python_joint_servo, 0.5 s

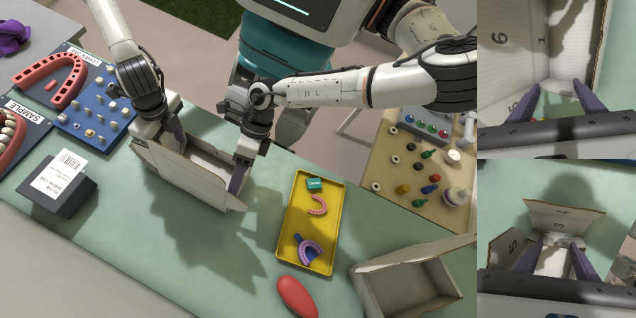R joints 101 31 -108 92 -77 71 -35, 490 -113 891, 0 13 -99, -100 -3 0, 59. L joints 115 14 -128 114 68 -61 28, 492 81 885, 51 8 -86, -84 -17 -52, 74. Torso joints 342. Camera 705 143 1541, -39 -13 -91, -49 87 9
right.servo_j([1.755, 0.547, -1.891, 1.606, -1.342, 1.232, -0.603])
right.gripper.move(0.059)
left.servo_j([2.010, 0.244, -2.240, 1.990, 1.179, -1.071, 0.488])
left.gripper.move(0.074)
torso.move(0.342)

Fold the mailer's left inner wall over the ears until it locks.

right.servo_j([1.733, 0.539, -1.911, 1.602, -1.367, 1.213, -0.599])
left.servo_j([1.985, 0.232, -2.255, 1.971, 1.166, -1.076, 0.486])
torso.move(0.341)
